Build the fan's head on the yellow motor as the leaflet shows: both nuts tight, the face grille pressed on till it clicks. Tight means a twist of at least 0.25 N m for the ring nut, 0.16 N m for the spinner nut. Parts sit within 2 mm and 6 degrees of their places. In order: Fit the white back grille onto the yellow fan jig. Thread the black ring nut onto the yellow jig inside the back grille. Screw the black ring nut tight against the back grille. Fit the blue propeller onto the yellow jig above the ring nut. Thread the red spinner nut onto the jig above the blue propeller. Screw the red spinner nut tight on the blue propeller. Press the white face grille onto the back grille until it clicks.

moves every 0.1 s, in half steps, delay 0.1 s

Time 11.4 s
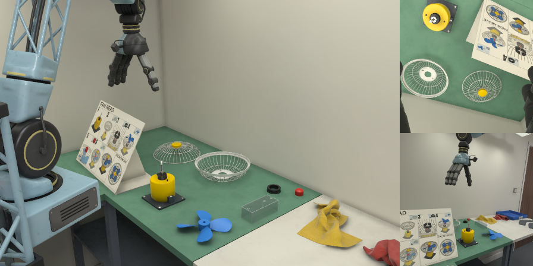C521 R440593625500600500417500556152t500408676i530590678m500590678r470590678e419479521

hold
B505500500
B518500500
B534500500
B545500499
B549500499
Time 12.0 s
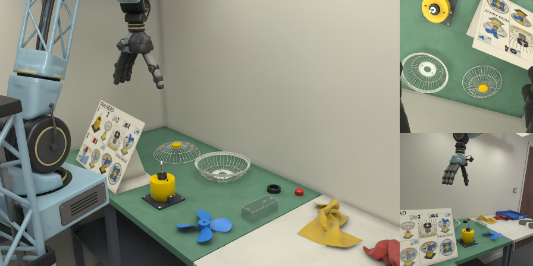C521 R445593633500600500417500556152t500408676i530590678m500590678r470590678e423479527

B544500500
B533500500
B517500500
hold
hold
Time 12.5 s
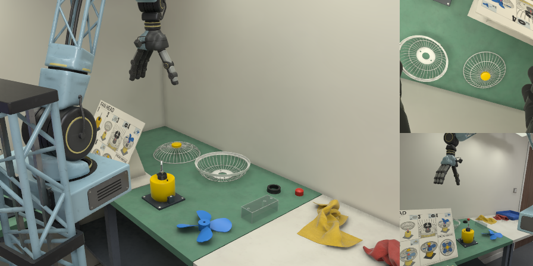C521 R455594648500600499417500556152t500408676i530590678m500590678r470590678e434479543

hold
hold
hold
hold
Rt500499499i500501499m500501499r500501499
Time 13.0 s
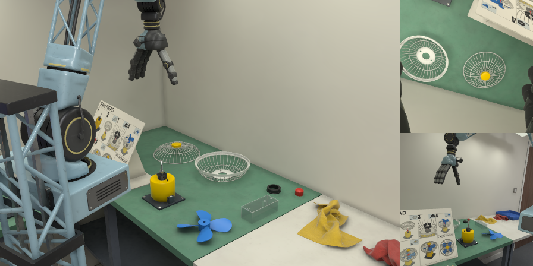C521 R455593647500600500417500556152t500408676i530590678m500590678r470590678e434479543

Rt500493496i500507496m500507496r500507496
Rt500483489i500517490m500517490r500517490
Rt500477483i500524485m500524485r500524485
Rt500479484i500521486m500521486r500521486
hold
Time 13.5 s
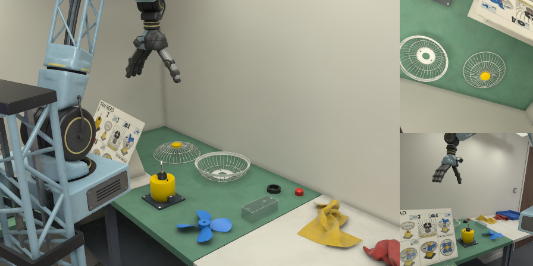C521 R455593647500600500417500556152t500391665i530610667m500610667r470610667e434479543

hold
Rt500497497
hold
R508508501t500505504i500497501m500497501r500497501
R525526503500502500500t500508508i500493504m500493504r500493504
R546548506t500511510i500490506m500490506r500490506
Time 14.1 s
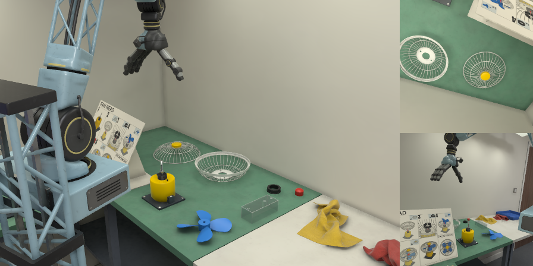C521 R456594647500600500417500556152t500382657i530617661m500617661r470617661e434479543

R567570510500504500500t500512509i500490507m500490507r500490507
R580582513500506500500t500513509i500489508m500489508r500489508
R582588513500506500500t500512508i500489508m500489508r500489508
R583590510502506499500t500512508i500488508m500488508r500488508
R582590513502508499500t500512506i500488507m500488507r500488507
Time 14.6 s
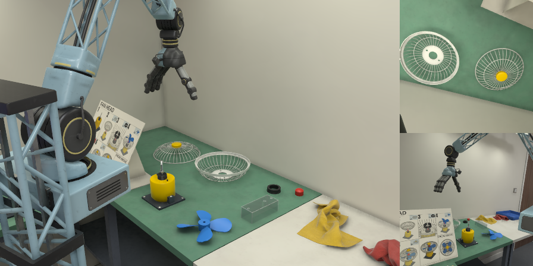C521 R473613650500600499419500559152t500398670i530602671m500602671r470602671e445487554

R582590513502508499500t500513503i500488504m500488504r500488504
R582592513502508499500t500511501i500489502m500489502r500489502
R581592512502508499500t500502501i500498501m500498501r500498501
R580594510502508499500t500483493i500499500m500499500r500499500
R578596511502506499500t500485495i500497500m500497500r500497500
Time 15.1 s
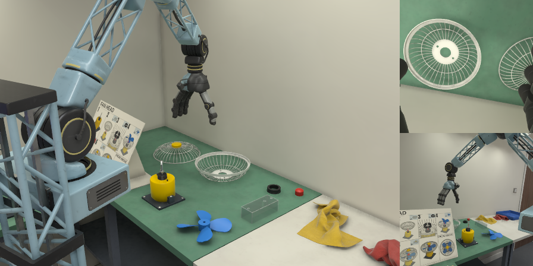C521 R496637654500600499424500565149t500414676i530586678m500586678r470586678e460501567

R577596513502506499500t500494498
R573592511502506499500t500504503
R562586510503506497500t500509504
R547576508t500511503
R531560506502502499500
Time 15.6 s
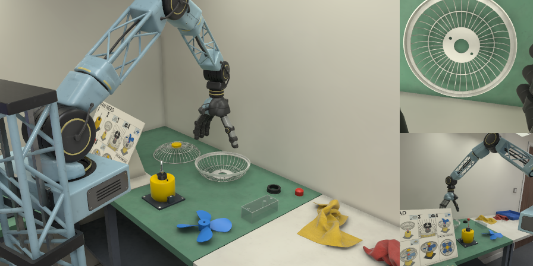C521 R515663657499600499428500569152t500405674i530583678m500583678r470583678e475521577

R518542503t500505500
R506520501t500507502i500496501m500496501r500496501
Rt500521506i500488503m500488503r500488503
Rt500501500i500501500m500501500r500501500
Rt500496498
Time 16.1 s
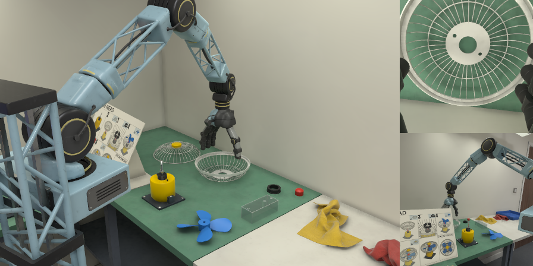C521 R520672657500600500429500570136t500419678i530578679m500578679r470578679e479528580

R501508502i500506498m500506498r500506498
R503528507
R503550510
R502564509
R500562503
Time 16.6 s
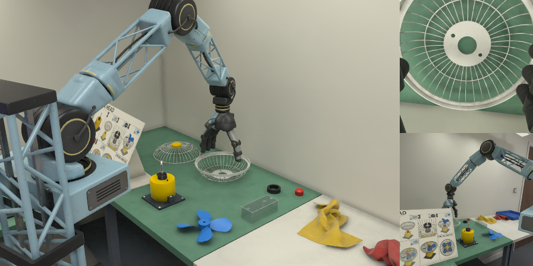C521 R520678659500600500429500570143t500416676i530582678m500582678r470582678e480532582

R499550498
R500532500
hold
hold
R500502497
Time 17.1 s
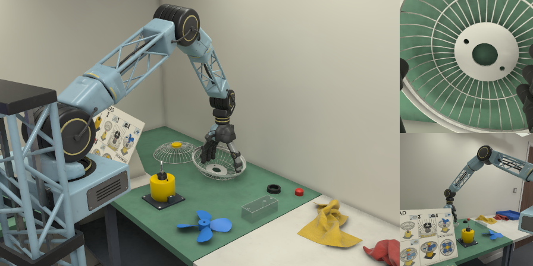C521 R520689659500600500429500570144t500415676i530582678m500582678r470582678e481540586

hold
R502494499t500499499
R502476499
R502456499
R500442500
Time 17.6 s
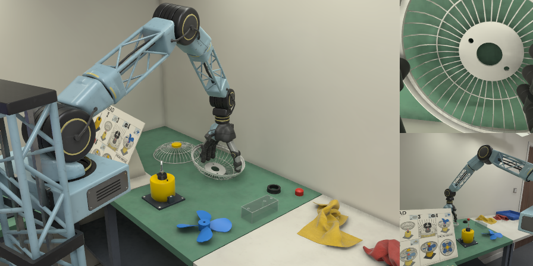C521 R520687659500600500429500570143t500416676i530582678m500582678r470583678e481538585

R497442500
R500450500
R499466498
R500484500
R500496500
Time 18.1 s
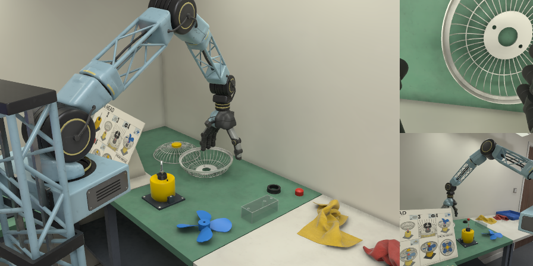C521 R520674659500600500429500570144t500415675i530582678m500582678r470583678e479530581

hold
hold
R485478510500504500500e481486505
R465460523500506500500
R439470539500508500500
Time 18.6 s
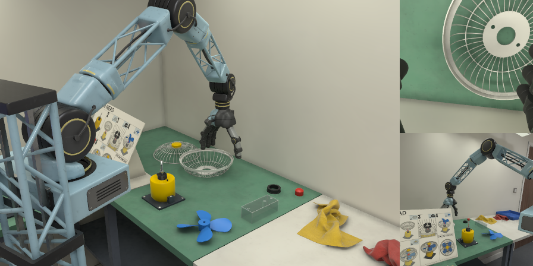C521 R519672660500600500430500571144t500415675i530582678m500582678r470583678e478528581

R424500549500510500500
R437526543500508500500
R460534527500504500500
R485524510
hold
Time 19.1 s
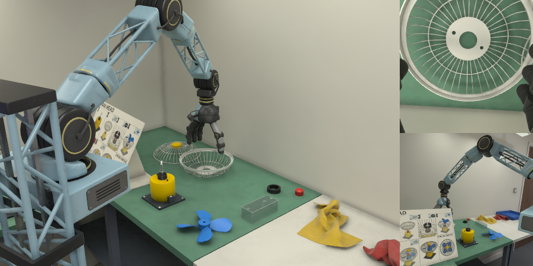C521 R504672670500600500435500576144t500415675i530582678m500582678r470583678e469529588

hold
hold
R500522497
R499546498
R499562498
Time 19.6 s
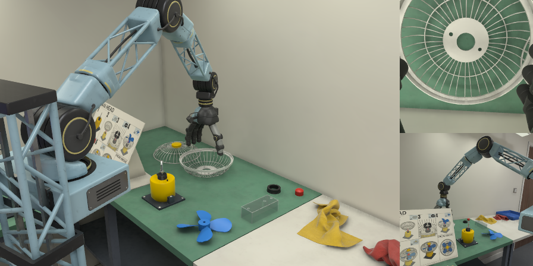C521 R503675670500600500435500576144t500415675i530582678m500582678r470583678e469531589

R500560500
R499548498
R500532500
R500516500
hold
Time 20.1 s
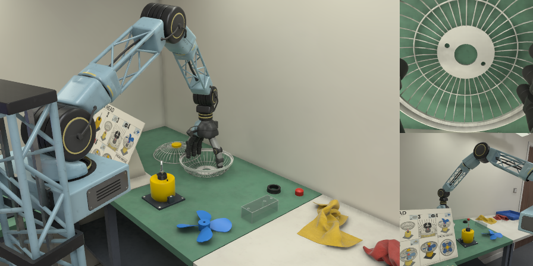C521 R503689670500600500435500576144t500415675i530582678m500582678r470583678e471539593

hold
Rt500499500i500501500m500501500r500501500
Rt500496500i500505500m500505500r500505500
Rt500492500i500508500m500508500r500508500
Rt500490498i500510498m500510498r500509498
R500500500500498500500
Rt500496499m500503499r500504499
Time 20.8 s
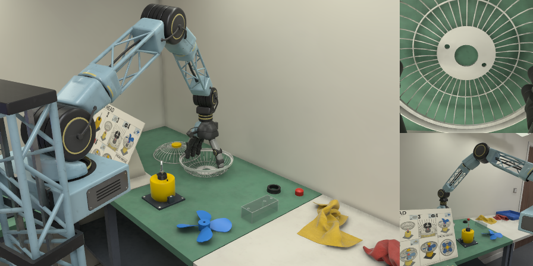C521 R503689670500600500435500576152t500408675i530590678m500591677r470590677e471540593

Rr500505498
Rt500495498i500505498r500506498
Rt500494497i500506498
Rt500493496i500506497r500507497
Rt500492496i500506497
Rt500491496i500507497r500507497
Rt500490495r500508496
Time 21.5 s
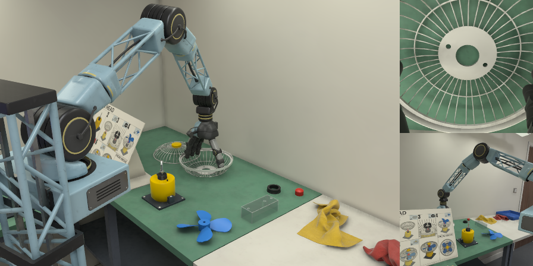C521 R503689670500600500434500575152t500408676i530591677m500594676r470591678e471540593

Ri500508497
Rt500489494i500509496r500509496
Rr500509496
R502494499r500510495
R502470499500498500500i500510495
R499436498r500511495
R495400497500496500500r500511495
R491380492500494500500t500489495i500511495r500511495
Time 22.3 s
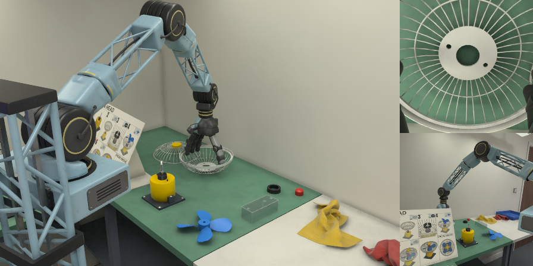C521 R503683670500600500433500574152t500409676i530592677m500594676r470592677e470535591

R487372487500492500500i500511495
R483370483500490500500t500489495i500511494r500511494
R479372473498488501500r500511494
R474376464498488501500
R468382457498488501500r500511495e461420436
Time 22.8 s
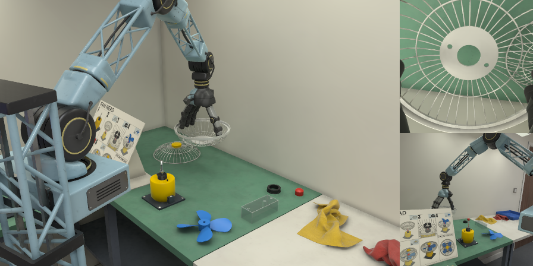C521 R499650665501600501427500569152t500410676i530593676m500594676r470593676e464513578

R462386446498488501500t500488494r500511495
R456394435498488501500i500511495
R451406424498488501500
R446420413498488501500i500510495
R439434405498486501500t500486493r500510495
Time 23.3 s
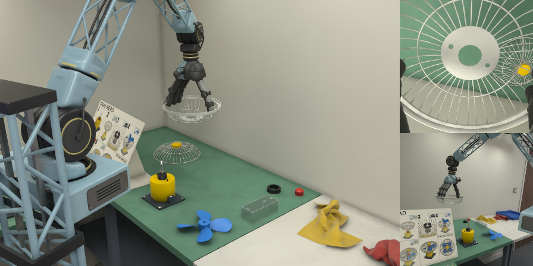C521 R489621650500600501420500560152t500411677i530595676m500594676r470595676e453491557

R436454398498486501500
R434480392498488501500
R435512393497490503500i500509496
R440542400496490501500t500485493
R451576416497488500500
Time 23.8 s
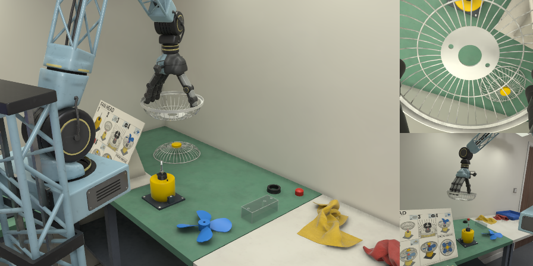C521 R472612622500600501413500550152t500411676i530594676m500594676r470594676e438476533

R463596435498490501500
R476602458498492501500r500510495
R487596477498494501500
R492576491498494501500
R498552494
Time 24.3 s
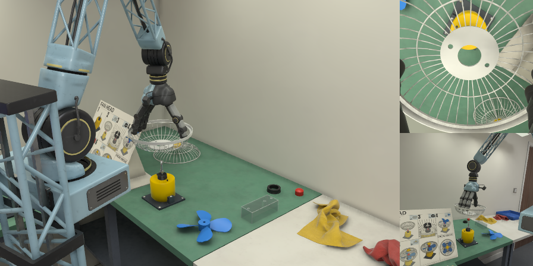C521 R463636607500600500409500542152t500411676i530594676m500594676r470594676e440478537

R500524497
hold
hold
hold
hold
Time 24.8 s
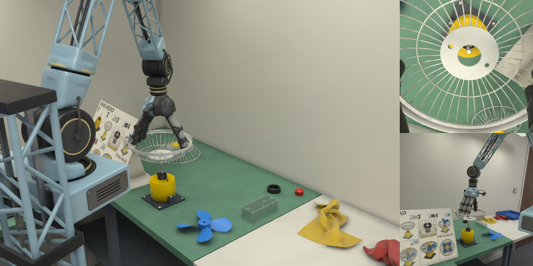C521 R462643606500600500409500541152t500411676i530594676m500594676r470594676e443480542

hold
R500498500i500510495
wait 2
R500498500
hold
Ri500510494
Rt500485493
hold
R500504500i500510495r500511494
R500524500500502497500
R498546501499504496500i500511495r500512494
R498560501
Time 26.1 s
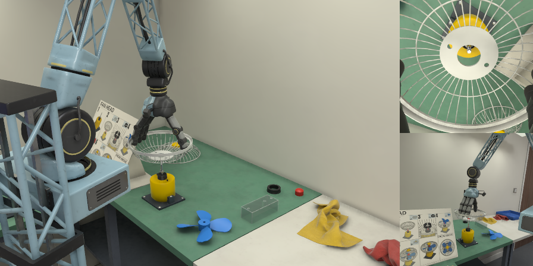C521 R463645607501600500409501542152t500410676i530593676m500594676r470593676e444481543

R499562498
R500550497i500511495r500512494
R499536498
R500518500
Ri500511495
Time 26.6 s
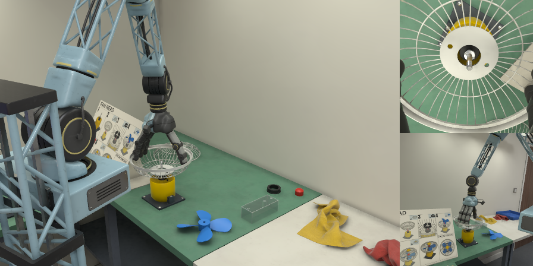C521 R462660607502600499410502543152t500410676i530593676m500594676r470593676e448488555

Rt500485493r500513494
hold
Rt500484492i500512494
R500500500
R500504500
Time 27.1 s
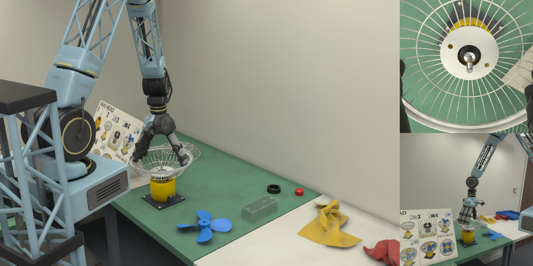C521 R462660607502600499410502543152t500411677i530594676m500594676r470594677e448489556

R500508503t500483491
R500508503t500482490r500512493
R500510500500498500500
R500510497t500482490
R500510500t500482490r500513493
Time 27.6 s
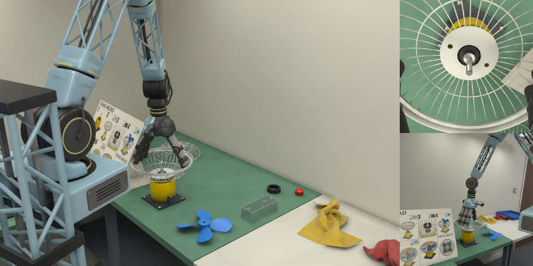C521 R462663607502600499409502542152t500410676i530593677m500594676r470593676e449490557

R500510500
R500510500t500482491
R500510500
R500510500
R500510500t500483492r500514493
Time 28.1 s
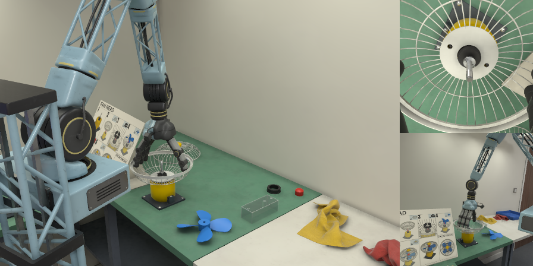C521 R462666607502600499409502542152t500410676i530593677m500594676r470593676e450492560

R500510500i500513493
hold
R500500500r500515493
Rt500484492
hold
Ri500513493
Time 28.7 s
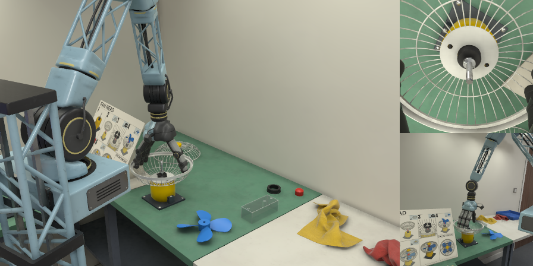C521 R462667607502600500409502542152t500410676i530593676m500594676r470593677e450493561

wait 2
Rt500496498i500504498m500497501r500502499
R502500499t500503499i500497502m500493502r500494501
Rt500508499i500492502m500490501r500490501
Rt500511500i500490502m500490501r500489501
Rt500509500i500490501m500490500r500491500
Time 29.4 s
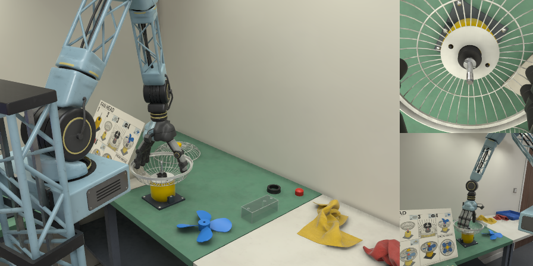C521 R463667607502600499409502542146t500416676i530588678m500585678r470586678e450493561

R499500498500498500500t500507500i500491500m500490500r500492500
Rt500505500i500491500m500490500r500491500
Rt500505500i500490500m500490500r500490500
Rt500505500i500490500m500489500r500489500
Rt500506499i500489500m500489500r500489500
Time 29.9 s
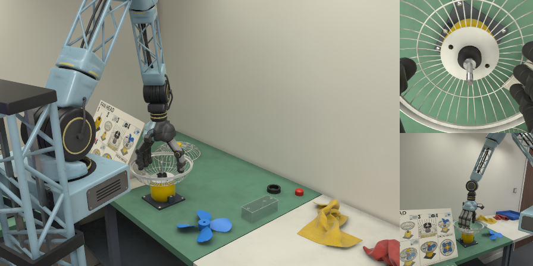C521 R462667607502600499409502541120t500426676i530573678m500569678r470571678e450492561

Rt500506499i500489500m500489500r500489500
Rt500507499i500489500m500489500r500489500
R500494500t500508500i500489500m500489500r500489500
R500470500t500509500i500489500m500489500r500489500
R506444501t500509500i500489500m500495500r500489500
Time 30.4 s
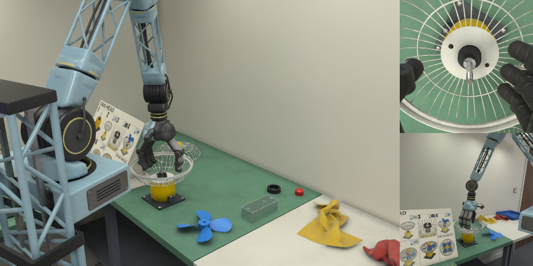C521 R462666607502600499409502541093t500436676i530556678m500552678r470554678e450492561

R524424501500496500500t500510500i500495500m500495500r500495500
R551422506500492500500t500510500i500495500r500496500
R586450511501488502500t500510500i500496500m500497500
R611484514500484503500i500495500m500495500r500495500
R622508515498482501500t500522496i500487498m500487498r500487498
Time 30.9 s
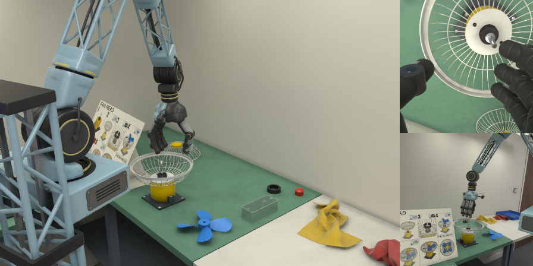C521 R476650608502600500406502534073t500449676i530546678m500545678r470545678e451485547

R621516513500480500500t500501500i500499500m500500499r500500501
R618522513502478499500t500505500i500499500m500501500r500501500
R618528513502478499500t500494501i500506501m500506501r500506501
R618534513500478500500
R615536513500478500500i500503500
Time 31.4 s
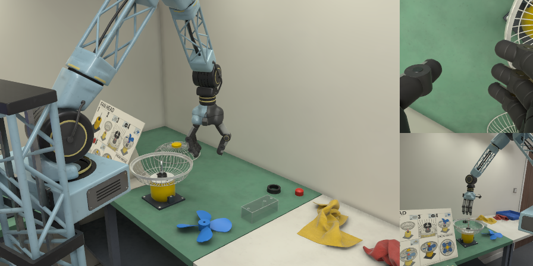C521 R508655612501600500401501515063t500456675i530543678m500543678r470543678e473496546

R615538513502478499500
R612540512502478499500m500501500
R611544511502478499500e566566506
R610548512502478499500e565572507
R608550513502480499500
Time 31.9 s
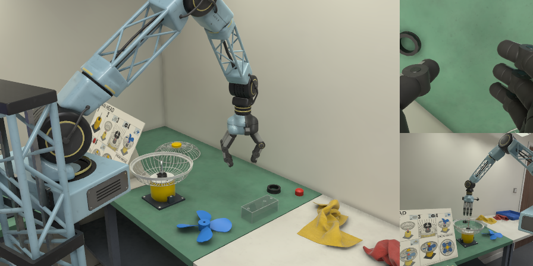C521 R539666616499600500400499494067t500454675i530545678m500544678r470544678e494513547

R605552513502482499500
R593554510500486497500
R574552510500488497500
R552546507502492499500
R531536503502494499500
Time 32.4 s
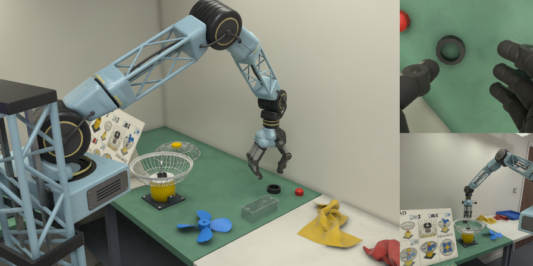C521 R564680619499600500402499479067t500454675i530545678m500544678r470544678e510535548

R512520503
hold
hold
hold
R508516509
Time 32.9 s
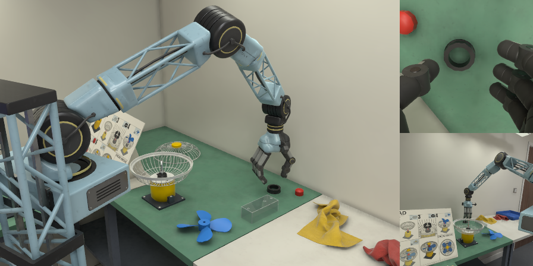C521 R567684619500600500403500477067t500454675i530545678m500544678r470544678e513541549

R515532516
R514548514
R507552505
R500544500
R500530500
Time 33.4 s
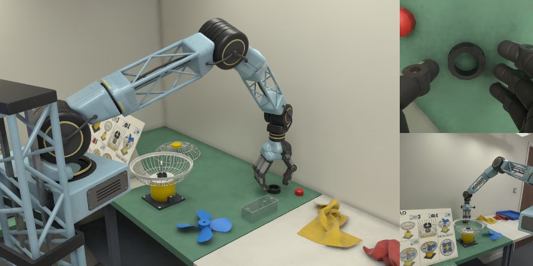C521 R569694621499600500403499477067t500454675i530545678m500544678r470544678e515549552

R500516500
hold
hold
hold
R497500500t500503500i500497500m500497500r500496500
R496500501t500507500i500493500m500493500r500493500
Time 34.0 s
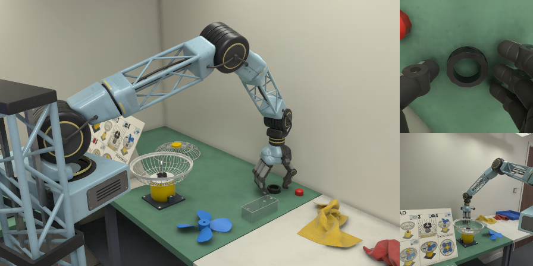C521 R569697622500600500403500477067t500454675i530545678m500544678r470544678e516552553

Rt500510500i500490500m500490500r500490500
R500498503500498500500t500510500i500489500m500489500r500495500
Rt500504500i500495500m500495500r500495500
R500500500t500500501i500500499m500499500r500499500
Rt500513496i500495498m500493498r500493498
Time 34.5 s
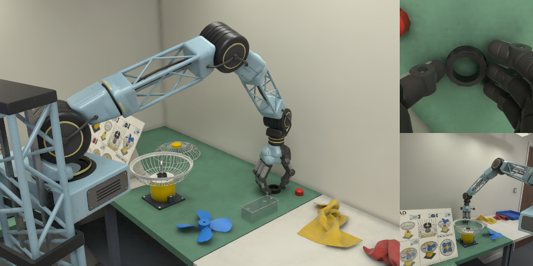C521 R569697622500600500403500477050t500462676i530533678m500535678r470535678e516552553

Rt500528491i500487497m500485496r500486496
Rt500538485i500481496m500478494r500481495
Rt500531487i500487496m500475493r500487496
Rt500526490i500491498m500473494r500488497
Rt500520493i500495499m500475495r500492499
R500496500t500515496i500498500m500479496r500495500
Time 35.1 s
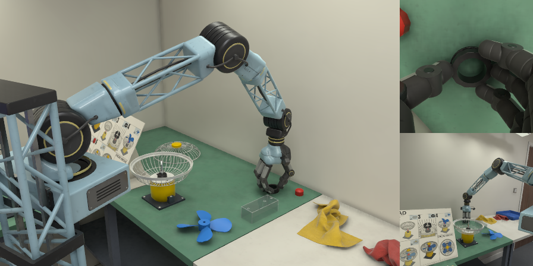C521 R569697622500600500403500477045t500472674i530522675m500540679r470524675e516552553

R497476500502498499500t500509498i500501501m500482497r500498500
R492450499500496497500t500504500i500504502m500485498r500501501
R473420496499492498500t500502500i500506502m500487498r500503501
R448406493498486501500t500501500i500506501m500488498r500504501
R426406490498480501500t500501500i500503500m500489498
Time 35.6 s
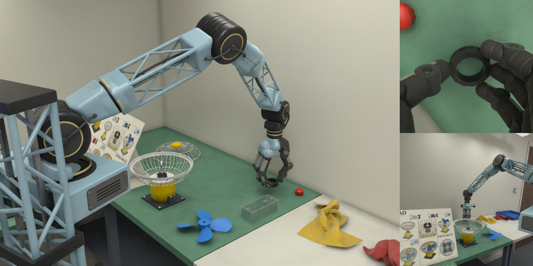C521 R566687622501600500404501473047t500468675i530526677m500539679r470525677e513543551

R409414489500476500500t500501500i500502500m500491498r500503500
R398426487500474500500
R392434487498472501500t500505499i500499500m500489498r500500499
R388440488498470504500t500508498i500498500m500488498r500498500
R385446487498470504500t500511497i500496499m500487497r500497499
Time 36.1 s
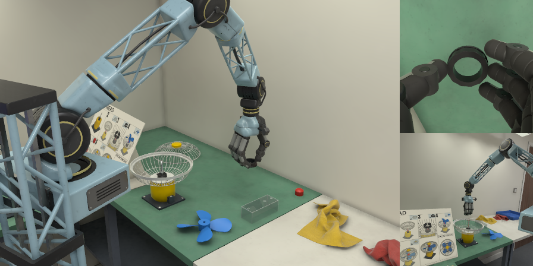C521 R542665618502600501412502453048t500465676i530529678m500536678r470529677e500518543

R382452484498470501500m500488498r500497500
R381456486498470501500t500509498i500499500m500489498
R379462487498468501500t500508498m500490498r500500501
R378466485500468503500t500506499i500501500r500501500
R376470486500470503500t500504499i500502500m500491498r500502500
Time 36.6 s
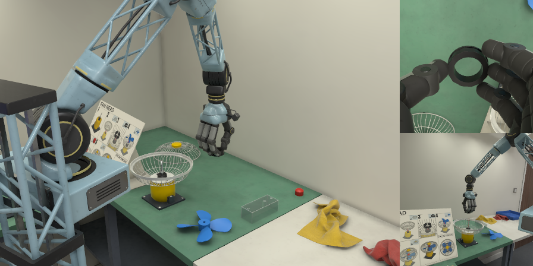C521 R510653614502600501429501430047t500466676i530526677m500537679r470526677e485500538

R377474484498470501500t500503499r500502500
R375484485498470501500m500492499
R375494485500474503500t500506499m500490498
R379512487500476503500t500510498i500498500m500488498r500498500
R393536488498478501500t500513497i500496499m500486497r500497499
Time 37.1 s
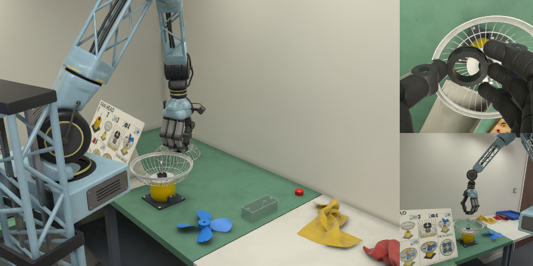C521 R477647610501600501450501413048t500465676i530528677m500536679r470528677e470489536

R433566493498482501500e495522558
R475586497498486501500t500510498i500499500m500488498r500499500e517540566
R497578500t500506499i500502501m500489498r500501501e522542559
R502556499t500504499i500503501m500490498r500502501e514532543
R500528497t500503499m500491498r500503500e505514522
